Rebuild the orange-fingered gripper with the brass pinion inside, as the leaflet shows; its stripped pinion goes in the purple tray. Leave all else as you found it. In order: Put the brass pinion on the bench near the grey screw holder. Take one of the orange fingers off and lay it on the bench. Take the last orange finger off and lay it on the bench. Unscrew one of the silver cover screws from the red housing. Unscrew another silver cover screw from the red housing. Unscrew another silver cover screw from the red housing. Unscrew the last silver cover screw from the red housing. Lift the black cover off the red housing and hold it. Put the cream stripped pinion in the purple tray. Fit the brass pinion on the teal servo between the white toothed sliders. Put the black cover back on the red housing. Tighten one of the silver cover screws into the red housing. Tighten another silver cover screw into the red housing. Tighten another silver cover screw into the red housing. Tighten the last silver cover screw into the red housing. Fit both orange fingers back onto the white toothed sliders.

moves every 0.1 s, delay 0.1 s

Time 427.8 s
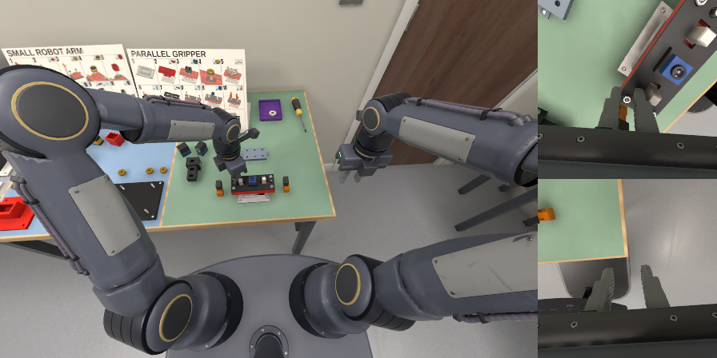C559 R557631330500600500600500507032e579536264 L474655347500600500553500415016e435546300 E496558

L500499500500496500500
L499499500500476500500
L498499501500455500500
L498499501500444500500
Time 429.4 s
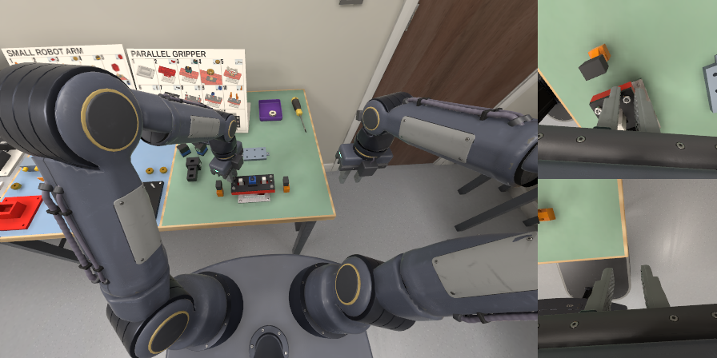C559 R557631330500600500600500507032e579536264 L471654347500600500540500591016e453541294 E496558

hold
hold
L500500499
hold
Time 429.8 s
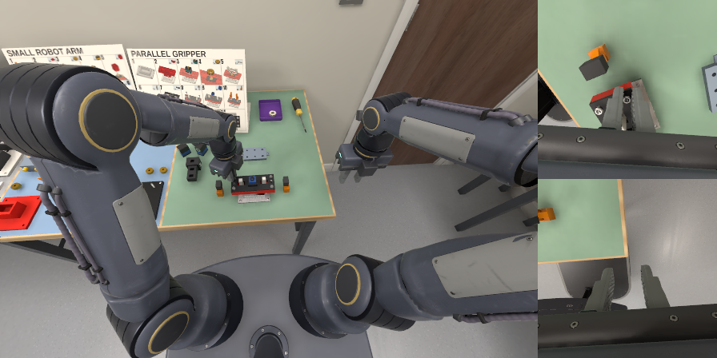C559 R557631330500600500600500507032e579536264 L471654347500600501540499592009e453541294 E496558

hold
L500500499500513500500
L501500500500536500500
L501500501500553500500
L502500500500558500500
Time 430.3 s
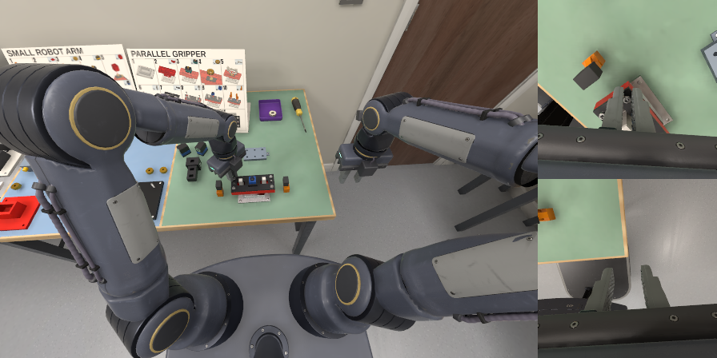C559 R557631330500600500600500507032e579536264 L472654348500600501569500572009e451541295 E496558

L502500500500558500500
L502500499499559500500
L502500498499559500500
L502500498500559500500
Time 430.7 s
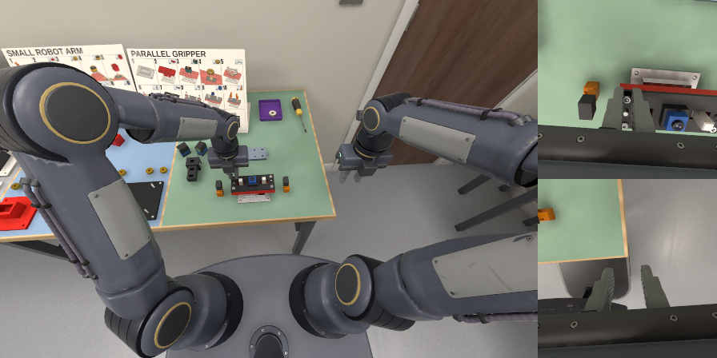C559 R557631330500600500600500507032e579536264 L473654348500600500600500495009e443543297 E496558

L502500497500559500500
L501500497500559500500
L501500497500545500500
L500500498500521500500
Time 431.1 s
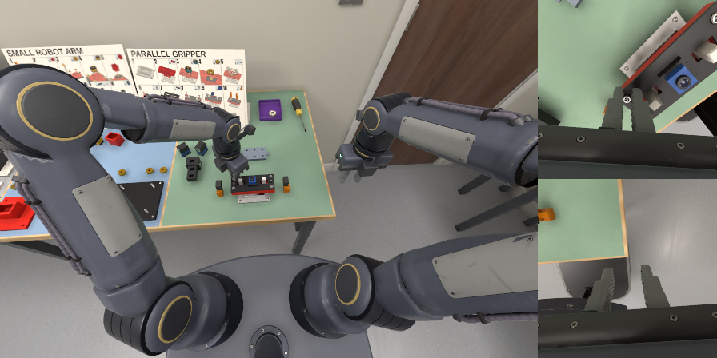C559 R557631330500600500600500507032e579536264 L474654348500600500562500421009e437546300 E496558

hold
L499500499500500500500
hold
L499500499500500500510
L499500499500500500507
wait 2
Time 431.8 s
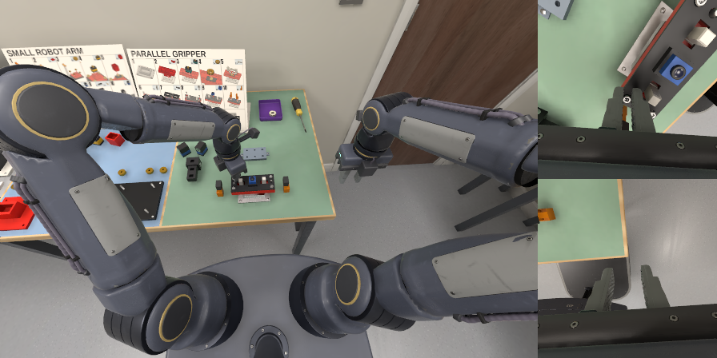C559 R557631330500600500600500507032e579536264 L474654347500600500553500415009e435546300 E496558

hold
hold
L500499500500487500500
L499499501500464500500
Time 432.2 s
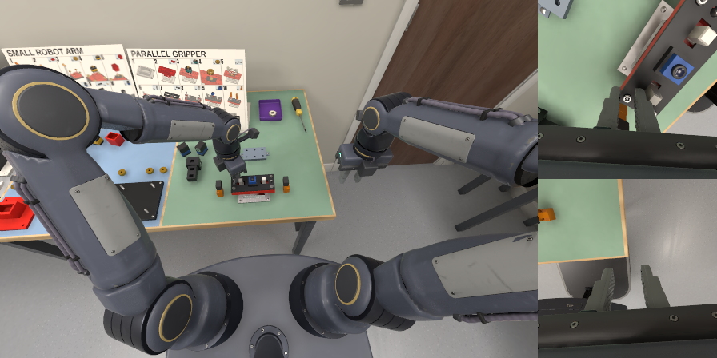C559 R557631330500600500600500507032e579536264 L474655347500600500555500416016e435546300 E496558

L498499501500448500500
L497499500500442500500
L497500500500442500500
L497500500500441500500e512496496
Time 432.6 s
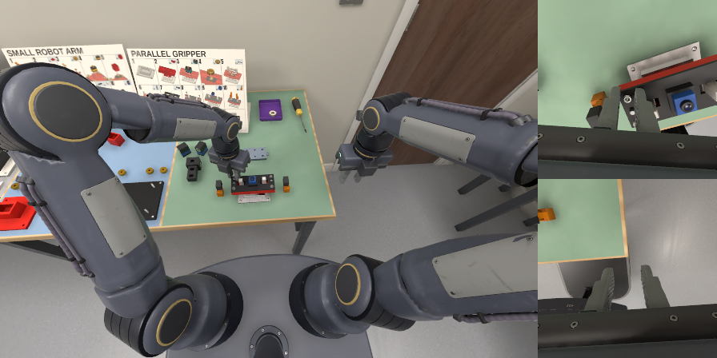C559 R557631330500600500600500507032e579536264 L473654348500600500597500477016e440544299 E496558

L497499499500442500500
L497499498500441500500
L497499497500442500500
L497500497500441500500
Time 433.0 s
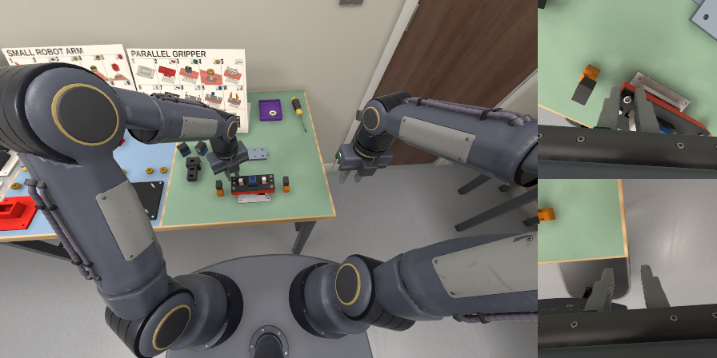C559 R557631330500600500600500507032e579536264 L472655348500600500581500559016e446542296 E496558

L498500497500455500500
L499499498500478500500
L500499499501494500500
hold
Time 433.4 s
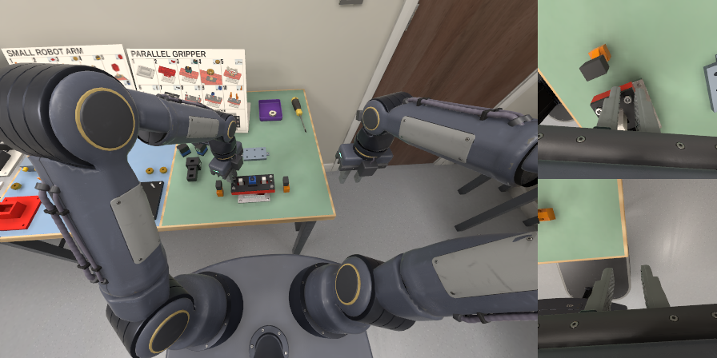C559 R557631330500600500600500507032e579536264 L471654347500600500541500591016e452541294 E496558

hold
L499500499500501500490
hold
L500499499
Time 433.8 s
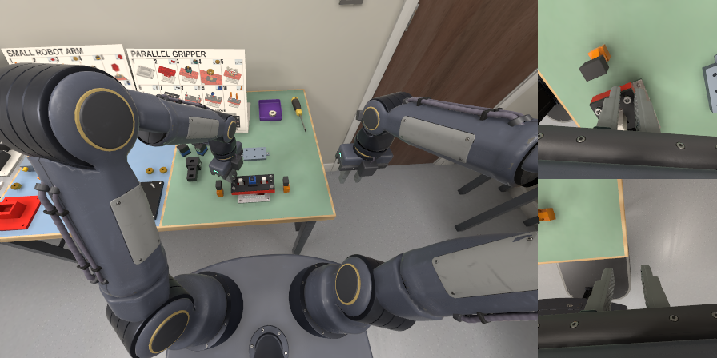C559 R557631330500600500600500507032e579536264 L471655347500600501541499591016e452541294 E496558

L500499499
hold
hold
L500499499500513500500
L501499500500536500500
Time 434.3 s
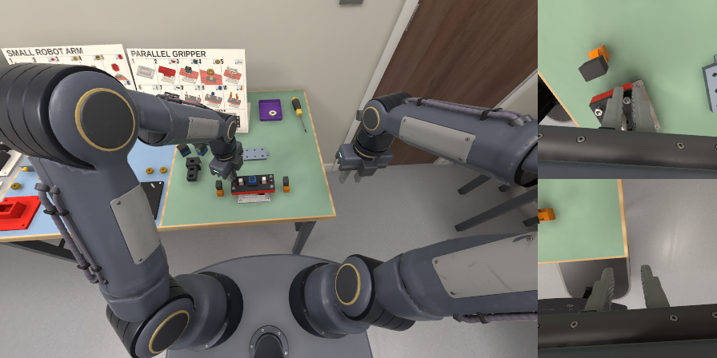C559 R557631330500600500600500507032e579536264 L471655347500600501541499591010e452541294 E496558

L502499501499552500500
L502499500499559500500
L503499500500559500500
L503499499500559500500
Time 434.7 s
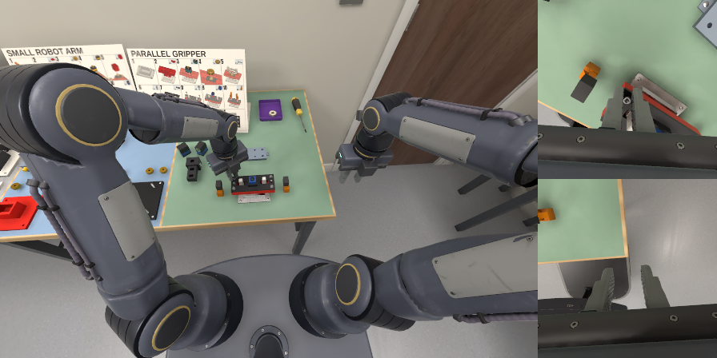C558 R557627334500600500600500508032e579532267 L472651351500600500588500548010e446539299 E496558

L502499498500559500500
L502499498500559500500
L502499497500560500500
L501499497500558500500
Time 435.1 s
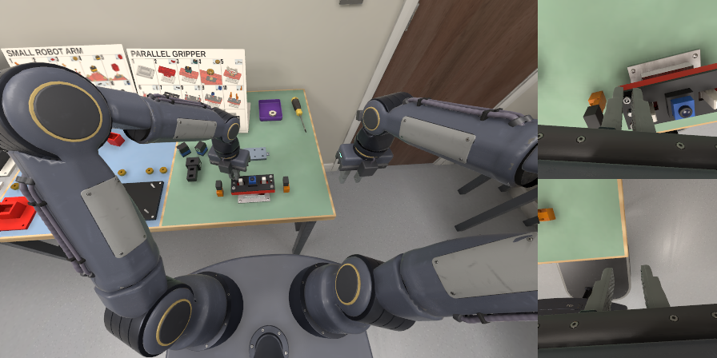C558 R557627333500600500600500508032e579532267 L473651351500600501593500463010e439541302 E496558

L500499497500545500500
L499499498500523501500
hold
hold
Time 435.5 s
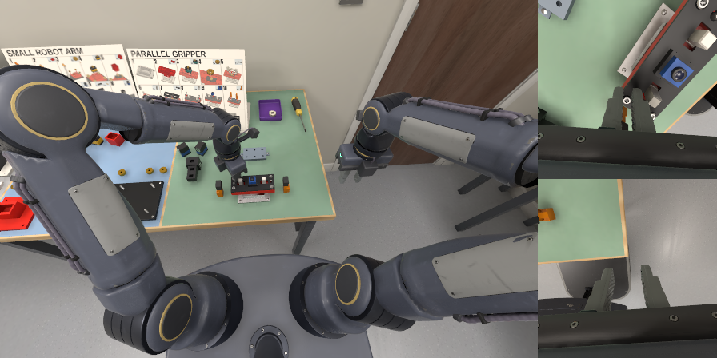C559 R557631330500600500600500507032e579536264 L474655347501600501553500415010e435546300 E496558

L498499499500499500510
L498499499500499500506
hold
hold
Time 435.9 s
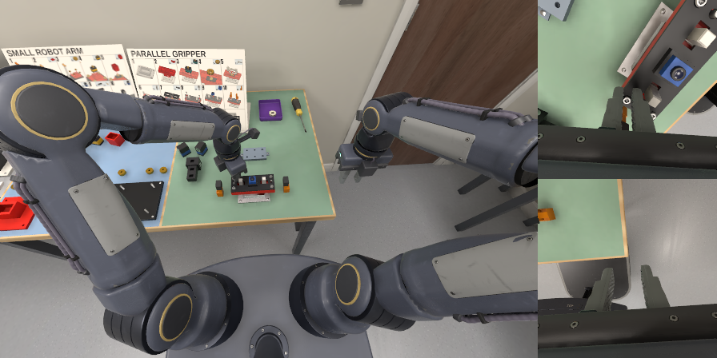C559 R557631330500600500600500507032e579536264 L474655347501600501553500415011e435546300 E496558

L500500499500496500500
L500500500500476500500
L499500501500454500500
L497499501500444500500
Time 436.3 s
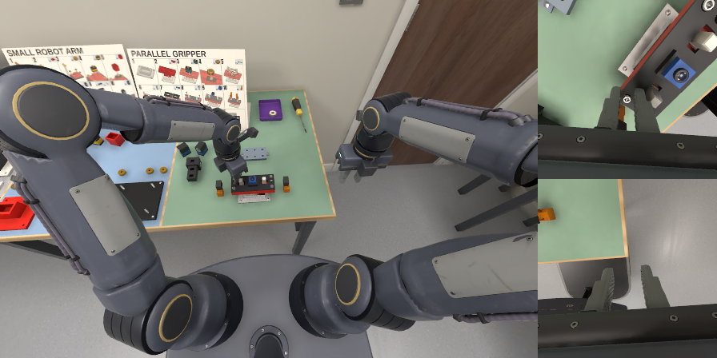C559 R557631330500600500600500507032e579536264 L474655347500600500565500424016e436546300 E496558

L497499501500441500500
L497499500500442500500
L497500499500441500500
L497500498500442500500
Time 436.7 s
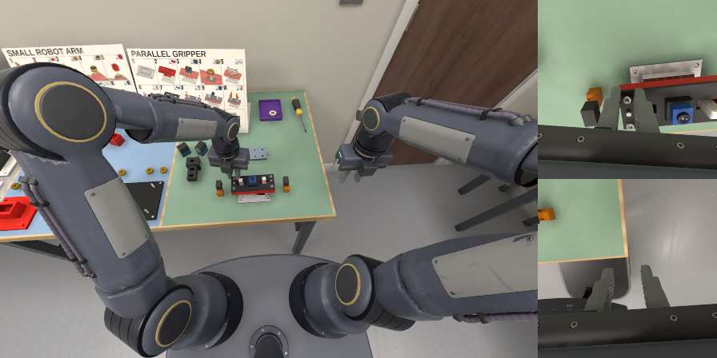C559 R557631330500600500600500507032e579536264 L473655348500600500600500498016e443544298 E496558

L497499498500441500500
L497499497500441499500
L498499497500444499500
L499499498500466500500
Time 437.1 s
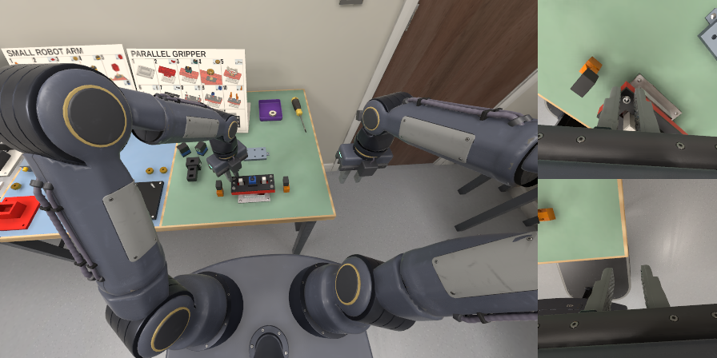C559 R557631330500600500600500507032e579536264 L472655348500600500566500575016e449542295 E496558

L499500499500488500500
hold
hold
L500499499500501500484
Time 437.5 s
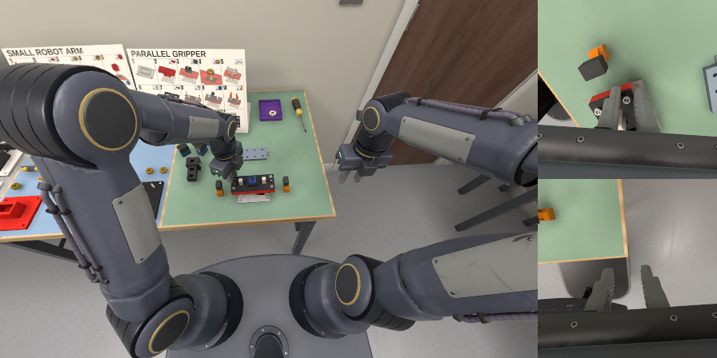C559 R557631330500600500600500507032e579536264 L471655347501600500540500592016e452541295 E496558

hold
hold
hold
hold
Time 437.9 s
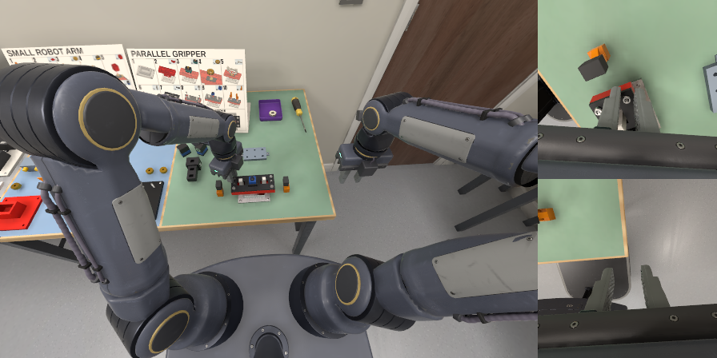C559 R557631330500600500600500507032e579536264 L472655347501600500541500591016e452541295 E496558

hold
L500499500500504500500
L501499500501524500500
L501499501501546500500
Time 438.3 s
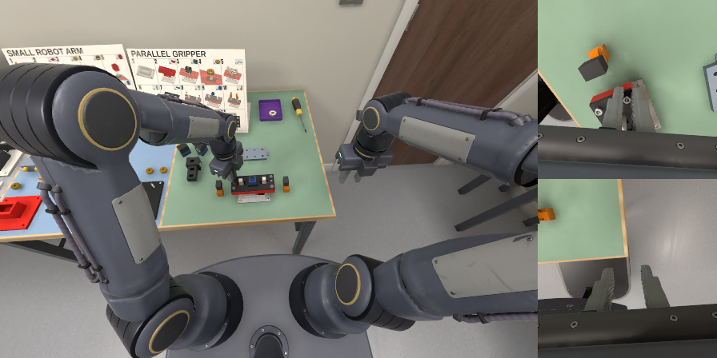C559 R557631330500600500600500507032e579536264 L472655347500600500543500590009e452541295 E496558

L502499501500556500500
L503499501500559500500
L503499500500557500500
L503499499500558500500
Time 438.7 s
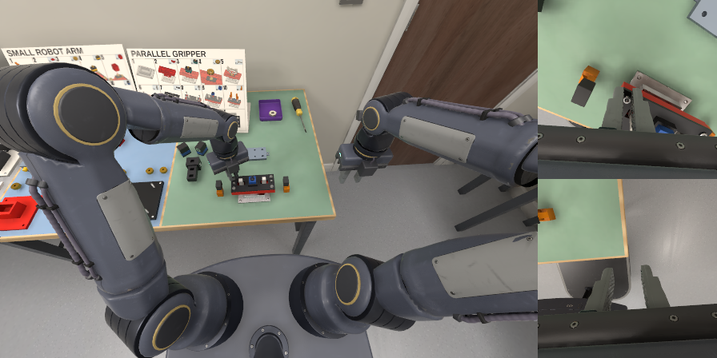C559 R557631330500600500600500507032e579536264 L472655348500600500593500536009e446543297 E496558

L503499499500559500500
L503499498500558500500
L502500497500559500500
L502500497500555500500
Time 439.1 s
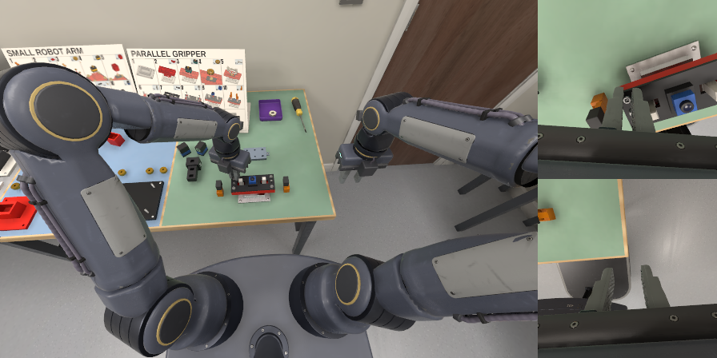C559 R557631330500600500600500507032e579536264 L474655348500600500589500453009e439545299 E496558

L501500498500535500500
L500500499500514500500
hold
hold
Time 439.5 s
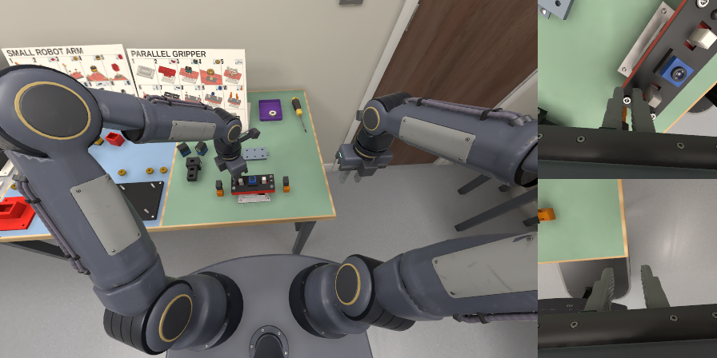C559 R557631330500600500600500507032e579536264 L474655348500600500553500415009e436546301 E496558

L499500499500500500510
L499500499500500500507
hold
hold
hold
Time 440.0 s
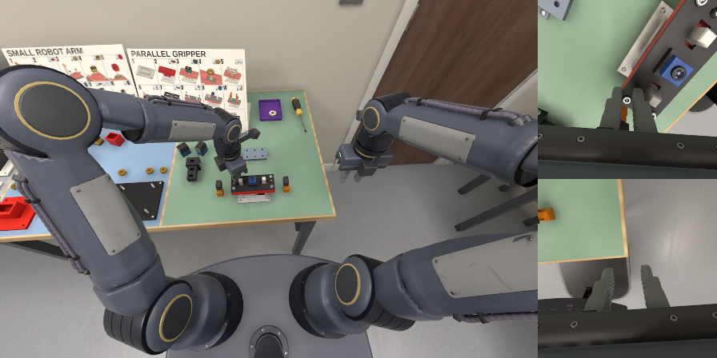C559 R557631330500600500600500507032e579536264 L474655347500600500553500415016e435546301 E496558

L500499499
L500497499500497500500
L500488500500484500500
L499480500500470500500
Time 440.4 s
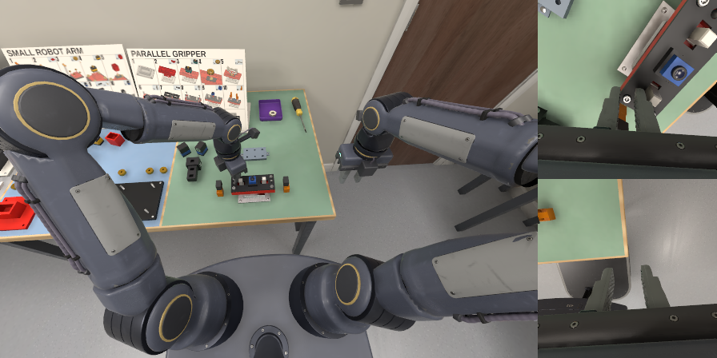C559 R557631330500600500600500507032e579536264 L474654347500600500556500417017e436546301 E496558

L499480496500459500500
L499484491500452500500
L500491486500449500500
L500497483500449500500
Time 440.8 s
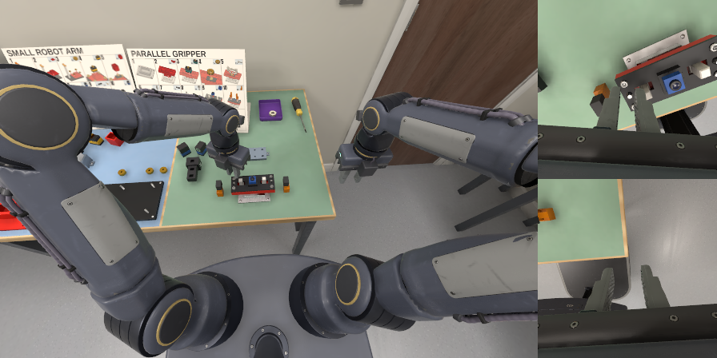C559 R557631330500600500600500507032e579536264 L474647345500600500594500466017e438542294 E496558

L501499481500448500500
L501500481500447500500
L501504485500447500500
L500509490500448500500
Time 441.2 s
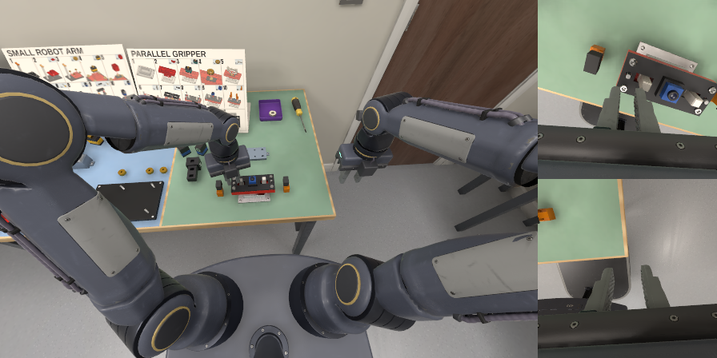C559 R557631330500600500600500507032e579536264 L474647338500600500591500541017e442538288 E496558

L501515495500451500500
L501517498500457500500
L501512499500471500500e509503507
L500505499501487500500e502501503
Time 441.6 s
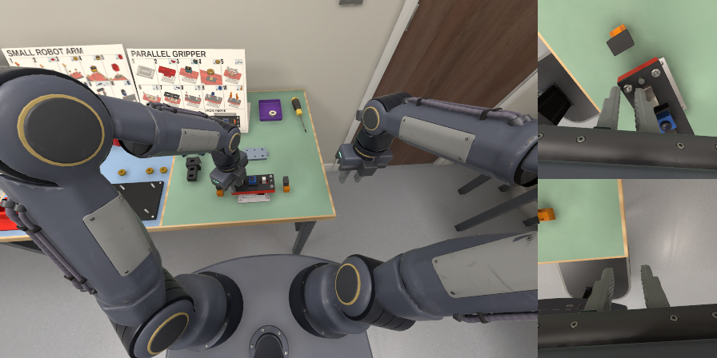C559 R557631331500600500600500507032e579536264 L475653337500600500546500589017e449538288 E496558

hold
L499500499500500500500
hold
hold
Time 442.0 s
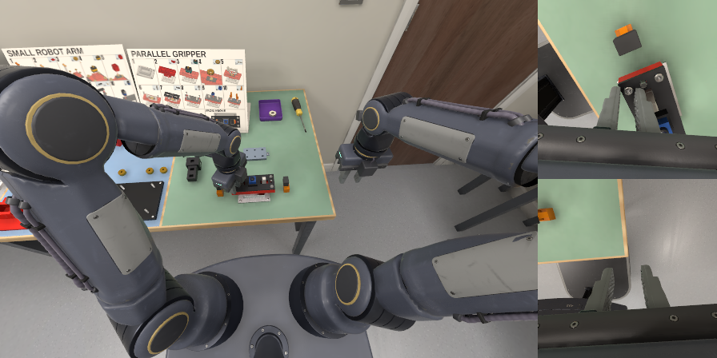C559 R557631330500600500600500507032e579536264 L475654336500600500541500591017e449538289 E496558

L500499499500500500490
hold
hold
hold
hold
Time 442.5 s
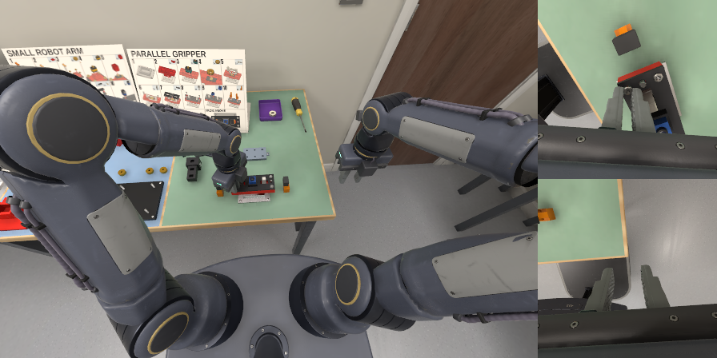C559 R557631330500600500600500507032e579536264 L475654337500600500541500591009e449538289 E496558

hold
L499499499500504500500
L499499498500524500500
L498499497500546500500
L497499497500557500500
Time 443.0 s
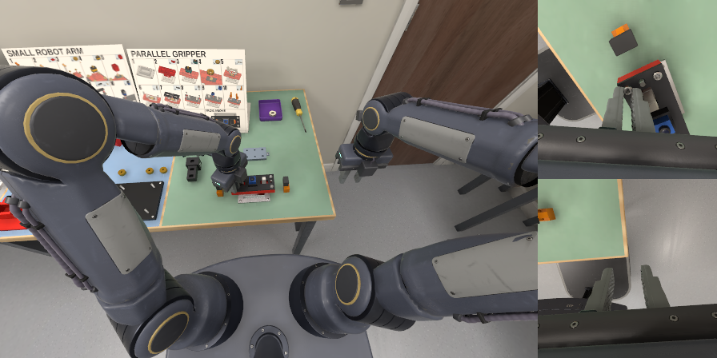C559 R557631330500600500600500507032e579536264 L475654336500600500553500585009e448538289 E496558

L497499498500557500500
L497499498500558500500
L496499499500559500500
L496499499500558500500
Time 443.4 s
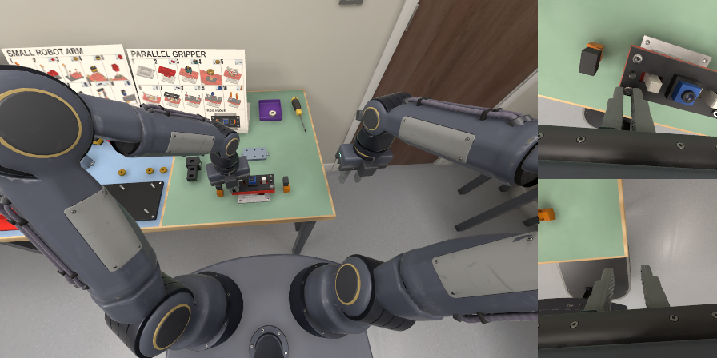C559 R557631330500600500600500507032e579536264 L474654336500600500599500516009e441540291 E496558

L496499500500558500500
L497499501500559500500
L497499501500555500500
L498499500500534500500
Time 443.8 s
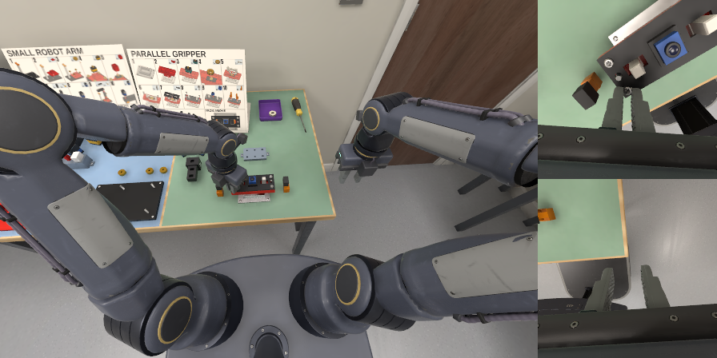C559 R557631330500600500600500507032e579536264 L473654336500600500576500435009e434542293 E496558

L499499500500513500500
hold
hold
L499499499500500500507
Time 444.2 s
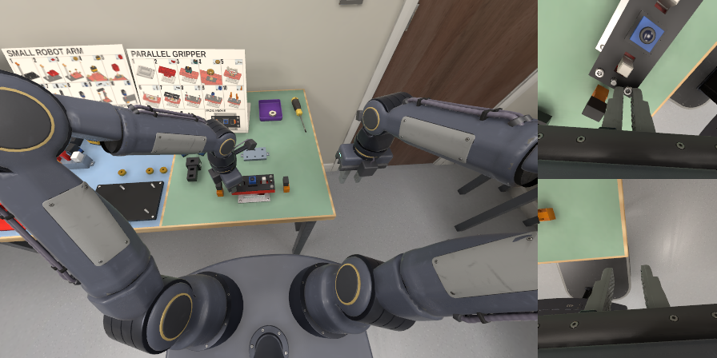C559 R557631330500600500600500507032e579536264 L472654336500600500553500415009e432543294 E496558

hold
hold
hold
hold
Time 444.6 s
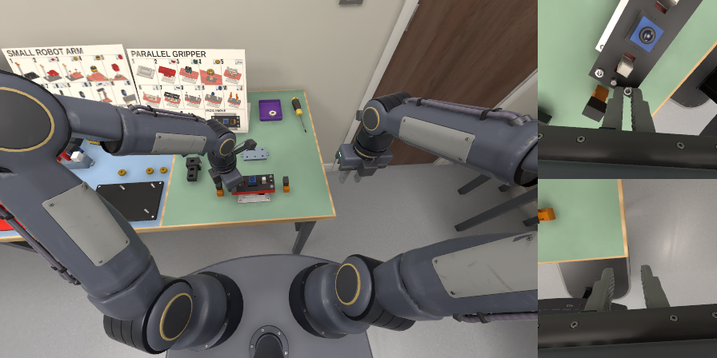C559 R557631330500600500600500507032e579536264 L472654336501600500553500415013e431543294 E496558

hold
L500500499500496500500
L501500498500476500500
L502499497500454500500
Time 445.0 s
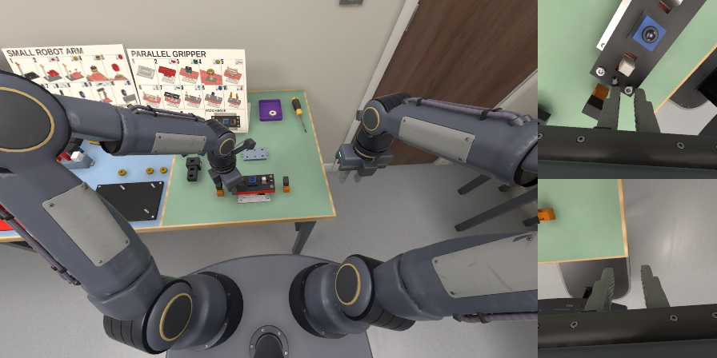C559 R557631330500600500600500507032e579536264 L472654336500600500558499418016e432543294 E496558

L503499498500443500500
L503499498500442500500
L502500499500441500500
L502499499500441500500
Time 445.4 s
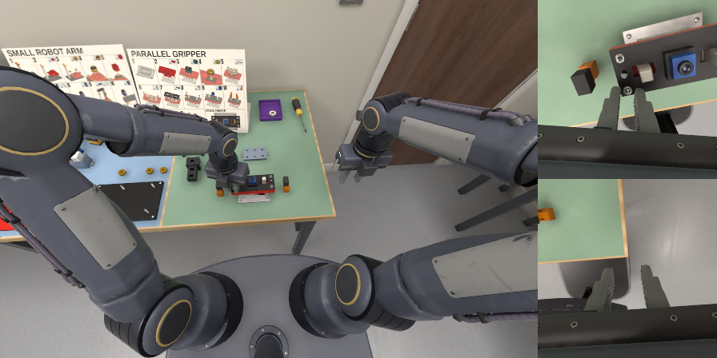C559 R557631330500600500600500507032e579536264 L473654336500600500599500487016e437541292 E496558

L503499500500441500500
L503499500500441500500
L502500501500441500500
L501500502500446500500
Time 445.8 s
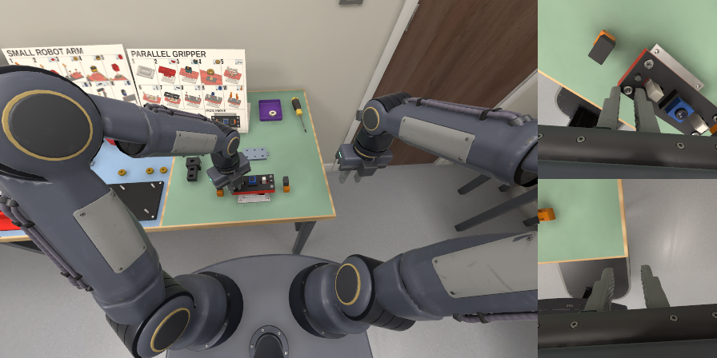C559 R557631330500600500600500507032e579536264 L475654336500600500574500567016e445539290 E496558

L501499501500466500500
L500499499500488500500
L500500499500498500500
L499500499
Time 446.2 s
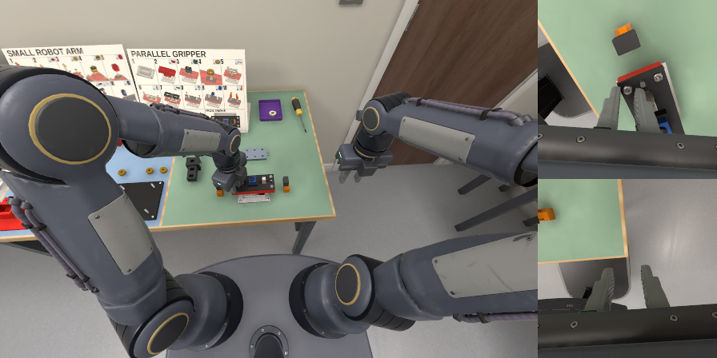C559 R557631330500600500600500507032e579536264 L475654337500600500540500591016e450538289 E496558

L500499499500500500490
hold
hold
hold
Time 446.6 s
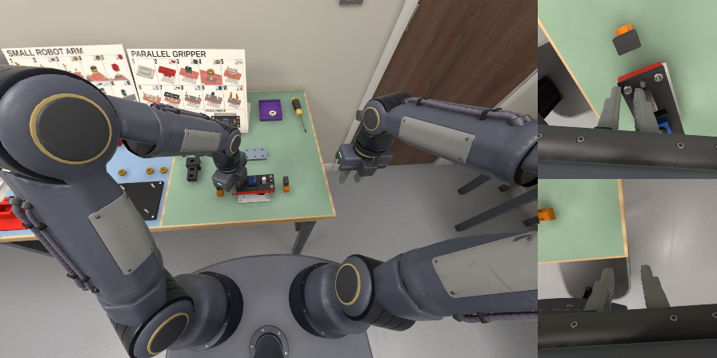C559 R557631330500600500600500507032e579536264 L475654337500600500540500592010e450538289 E496558

hold
hold
L499500499500505500500
L499500498500525500500
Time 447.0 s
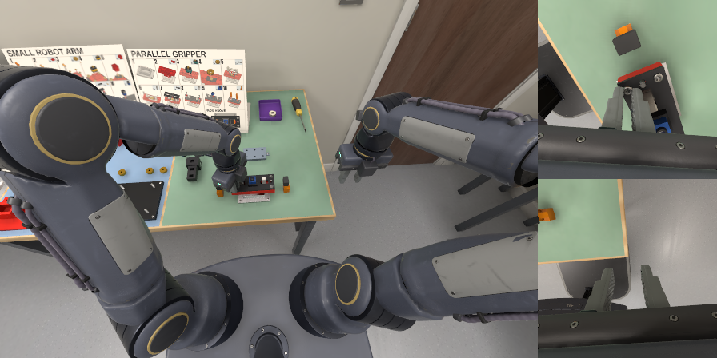C559 R557631330500600500600500507032e579536264 L475654337500600500541500591009e450538289 E496558

L498500497500545500500
L497500497500555500500
L497500497500557500500
L497500498500559500500
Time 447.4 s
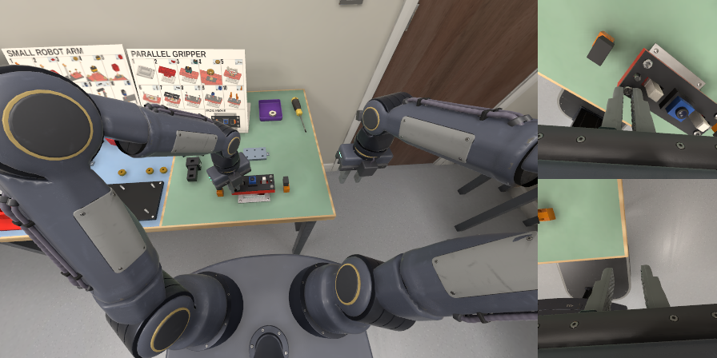C559 R557631330500600500600500507032e579536264 L474654336500600500589500546009e445539290 E496558

L497500499500558500500
L496500499500560500500
L496500500500559500500
L497500500500559500500
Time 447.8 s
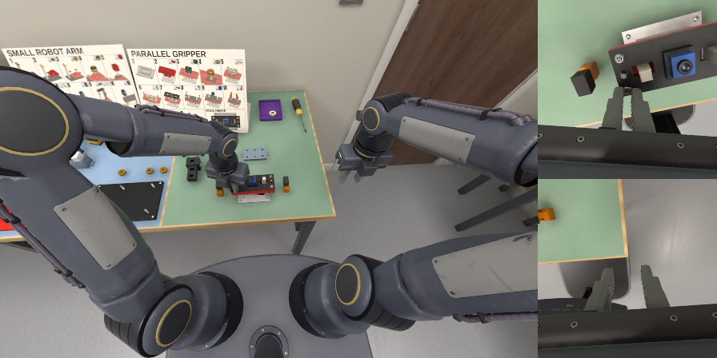C559 R557631330500600500600500507032e579536264 L473654336500600500593500463009e437541292 E496558

L497500501500555500500
L498500500500535500500
hold
L499500499
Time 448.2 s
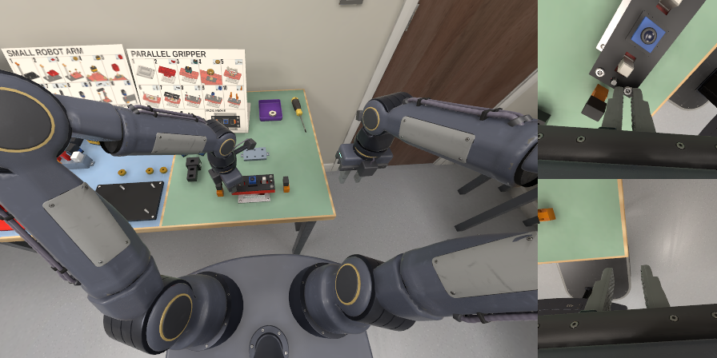C559 R557631330500600500600500507032e579536264 L472654336501600500553500415009e432543294 E496558

hold
L499500499500500501510
L499500499500500501507
hold
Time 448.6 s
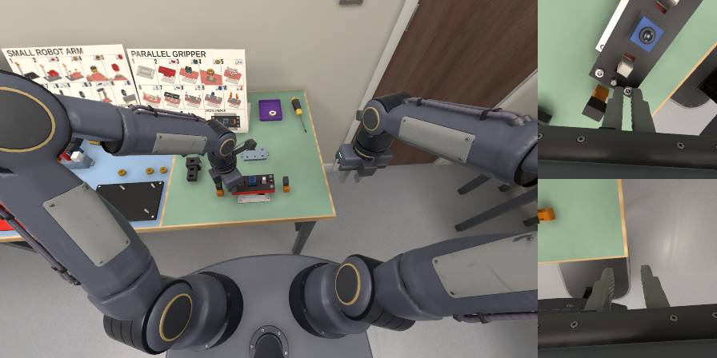C559 R557631330500600500600500507032e579536264 L472654336500600500552500415010e432543294 E496558

hold
L500499499500496500500
L501499498500476500500
L502499498500454500500
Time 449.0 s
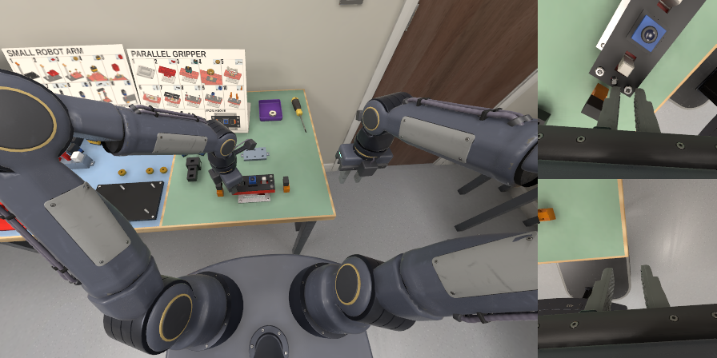C559 R557631330500600500600500507032e579536264 L472654336500600500558500419016e432543294 E496558

L503499498501444500500
L503499498501442500500
L502500498500442499500
L503500499500441499500
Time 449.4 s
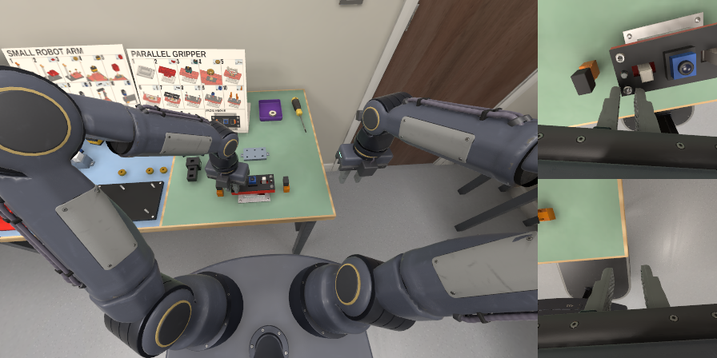C559 R557631330500600500600500507032e579536264 L473654336500600500599500487016e438541292 E496558

L503500500500442500500
L503499501500441500500
L502499501500441500500e514498497
L501499501500444500500
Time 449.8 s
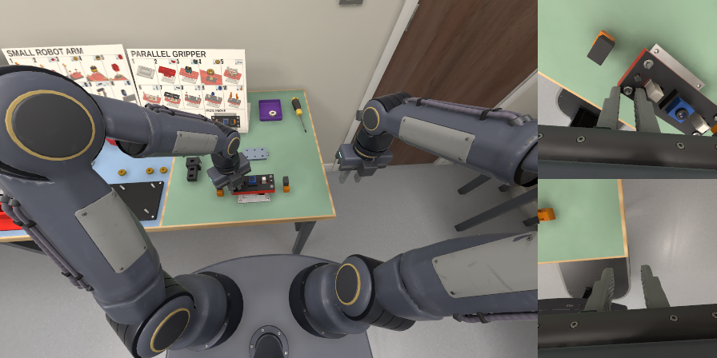C559 R557631330500600500600500507032e579536264 L475654336500600500574500567016e445539290 E496558

L500500501500466500500
L500500500500487500500
hold
hold
